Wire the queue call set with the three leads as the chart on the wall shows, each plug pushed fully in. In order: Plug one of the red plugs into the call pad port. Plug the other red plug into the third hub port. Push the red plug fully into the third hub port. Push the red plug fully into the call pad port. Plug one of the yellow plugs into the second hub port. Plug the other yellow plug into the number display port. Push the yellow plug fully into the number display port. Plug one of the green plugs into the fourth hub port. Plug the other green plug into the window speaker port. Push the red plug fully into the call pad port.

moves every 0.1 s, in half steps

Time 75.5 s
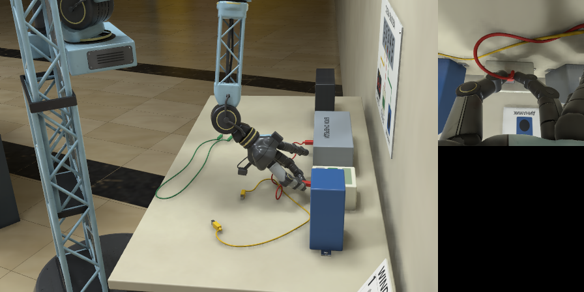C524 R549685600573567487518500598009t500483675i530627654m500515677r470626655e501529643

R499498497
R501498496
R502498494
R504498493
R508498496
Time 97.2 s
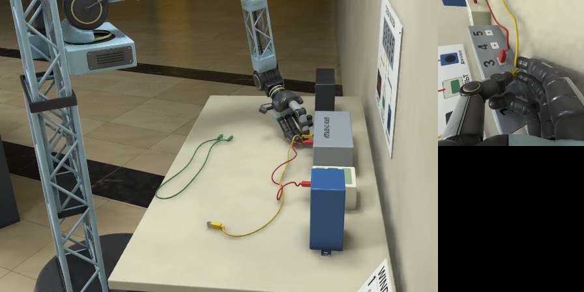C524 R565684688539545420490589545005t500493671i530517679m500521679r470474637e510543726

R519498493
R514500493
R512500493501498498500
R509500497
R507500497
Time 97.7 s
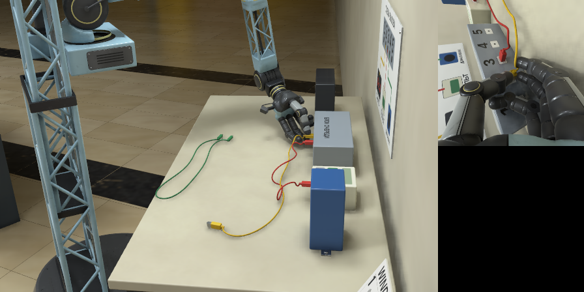C524 R566684687540546420490588546005t500493671i530516679m500521679r470474637e510543725

R504500498
R503502499
hold
hold
Rt500489500m500509500r500500495
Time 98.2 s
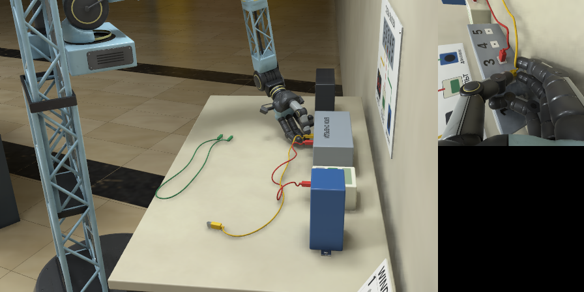C524 R566685687540545420491589546005t500493671i530516679m500521679r470474636e510543726

Rt500488499
Rt500489497m500509499r500500495
Rt500490501m500506500r500500495
Rt500496504m500501500r500500495
Rt500498505m500499500r500500495
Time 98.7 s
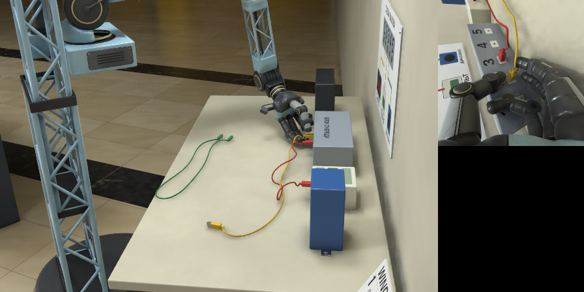C524 R566685687540545420491589546028t500479672i530516678m500530679r470474627e510543726

Rr500501495
Rt500501502r500501495
Rr500501495
Rt500500501r500501496
hold
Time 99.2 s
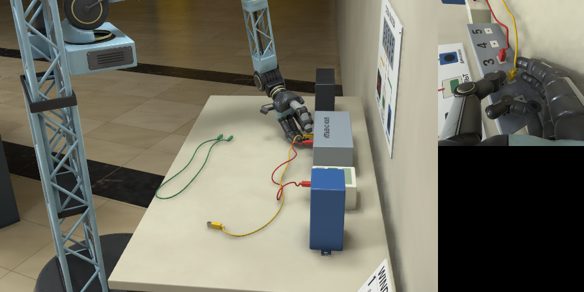C524 R566685687540545420491589546026t500479675i530516678m500529679r470475620e510543726

hold
R501498506
R500498514
R499496526504500501500
R499492538513500502500
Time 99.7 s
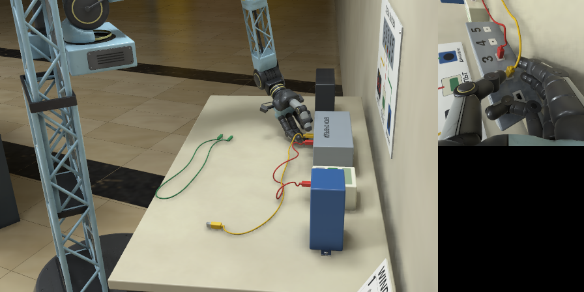C524 R566684691540547422490587548027t500479676i530516678m500529679r470475619e510543727

R496486548526500501500
R494484549538498501500e491430456
R493484536545498501500e491418431
R492484519552498501500e488416414
R491484513555500501500e485418405
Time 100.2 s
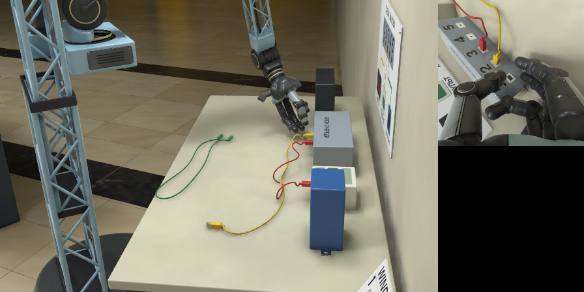C524 R565681702541573446489563577026t500479676i530515678m500529679r470475619e507524714

R489484512556500499500e484428399
R490486510554500498500e483442397
R490488508551502496500e484456392
R490490508543502498500
R494492506531500497500
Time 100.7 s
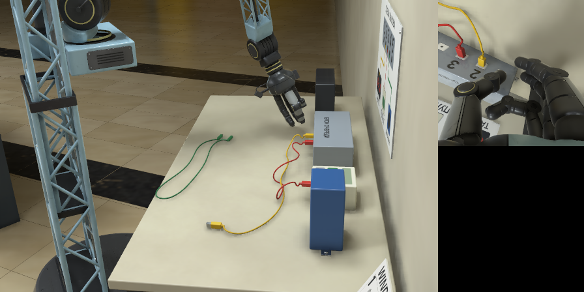C524 R562678706543588480492526596026t500479676i530515678m500529679r470475619e503511689

R496498502517500500500
R499500502507500500500
R500500500
hold
R498498496t500499500i500541507m500497499r500512528
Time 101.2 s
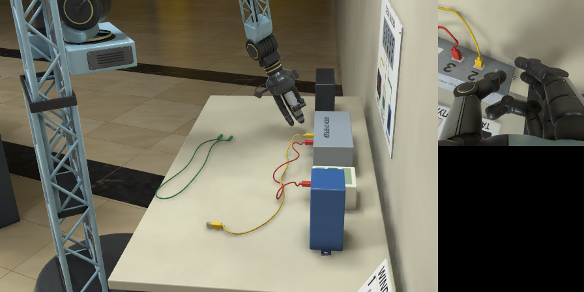C524 R562678706544589485492521597026t500479676i530516679m500529679r470475620e502510683

R489484488500510500500i500610479m500494499r500572563
R478466475503520499500r500646533
R462448460503530499500t500499500m500495500r500634503
R453436444501540498500m500499500r500582474
R449438436501548498500t500503499i500504496m500495499r500523485
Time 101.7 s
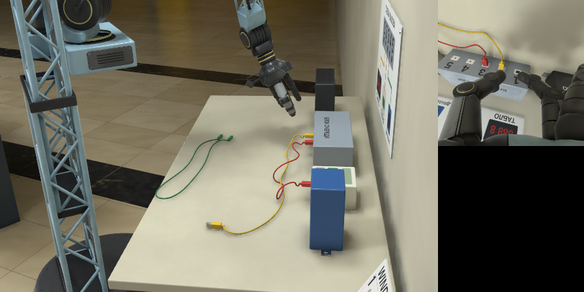C524 R553665695540588476518519597021t500478676i530622659m500522678r470621660e495500681

R451446430502554497500t500499500i500503497m500499500r500507494
R453464427502556497500t500501500m500498500r500502498
R457478425501556498500t500504499i500501499m500493498r500498502
R462492424501556498500t500508498i500497503m500488496r500492506e491492477
R465498423499554497500t500498501i500505496m500501501r500501499e496500473
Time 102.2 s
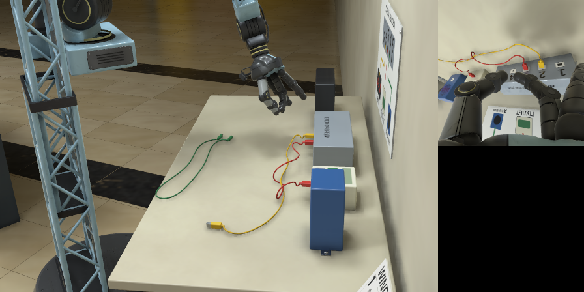C524 R541658675527588461564514575007t500483674i530619662m500513675r470619661e488491676

R466502422499554497500t500496501i500505496e499504473
R467502424499554497500i500505495e499506473
R467502424499556497500e499506470
R467502424499554497500i500502498e498508467
R466502422497554498500i500505496e499508466
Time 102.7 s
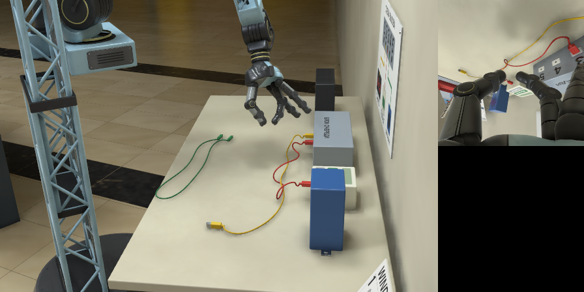C524 R531659654507588452594511534018t500478676i530621660m500520678r470624657e487491667

R467502424497554498500e497510464
R467502424498554496500i500503497e497510462
R467502424498554496500e495510458
R468502423497554498500e494512455
R466502422497554498500e494514452
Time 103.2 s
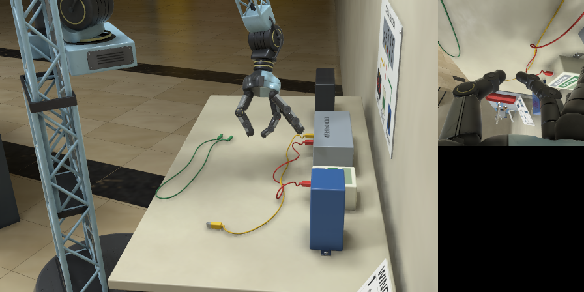C524 R521659632484587453598508482018t500478676i530625657m500520678r470624657e485494656

R468502423497554498500e492514451
R466502422497554498500e492516451
R466504422496552499500e490518447
R467502420494552498500e488520446
R469502421494554498500e487520445
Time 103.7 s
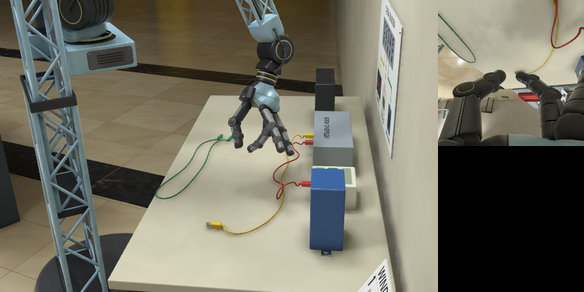C524 R512660611464586463577504436019t500478676i530625656m500520678r470624657e483499642

R466502422496554499500
R466504422496554499500
R467506420494554501500
R470514419494552501500e487540438
R473524419496552502500
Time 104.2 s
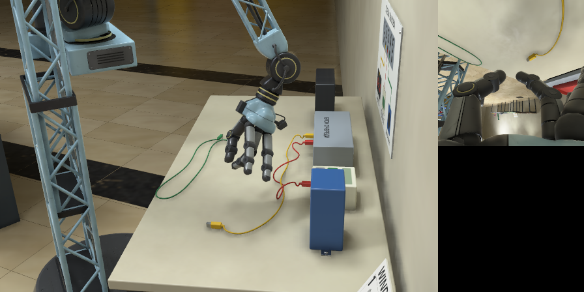C524 R503662589449584482535501406019t500478676i530625656m500520678r470624657e479506626

R475538420496554502500
R480548419494554501500
R484558419494552501500e491584431
R485562422496548502500
R487556438497538501500
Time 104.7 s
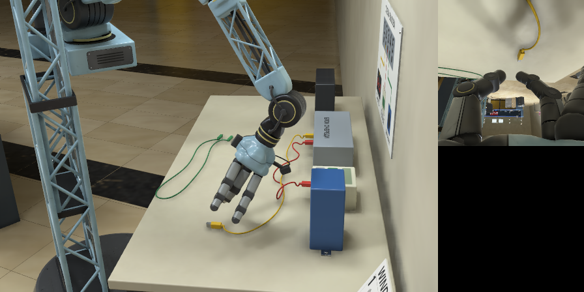C524 R497677568444583506486498401019t500478676i530625656m500520678r470624657e477528608

R493540457497528501500
R496518478497514501500
hold
R500500500
hold
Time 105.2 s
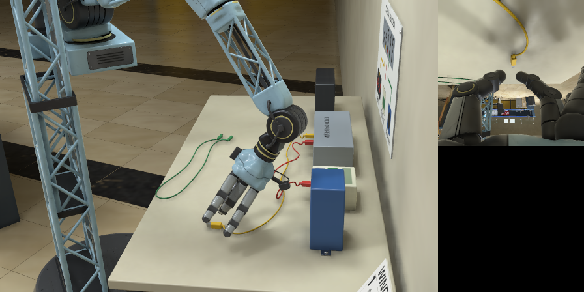C524 R497681564445583510477496403019t500478676i530625656m500520678r470624657e476536604

R500502500
R495512497
R489524495500498500500
R487534494
R489538495500498500500
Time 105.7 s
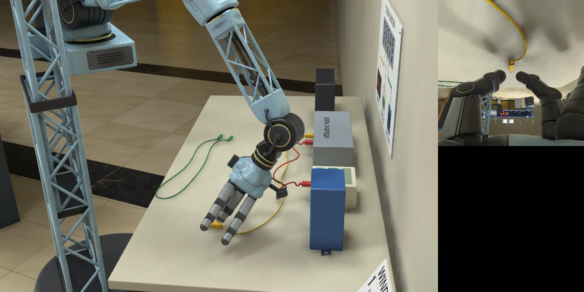C524 R495686563445583510478497402019t500478676i530625656m500520678r470624657e476539603

R492534497e498526489
R496528499
R497520501
R502514501
hold
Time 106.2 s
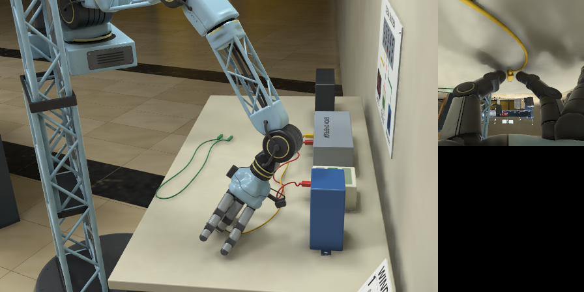C524 R494692562444583509479496402018t500478676i530625656m500520678r470624657e476545601

hold
Rt500501500m500498500
Rt500504500m500495500
Rm500495500
Rt500504500m500495500
Rt500504500m500495500
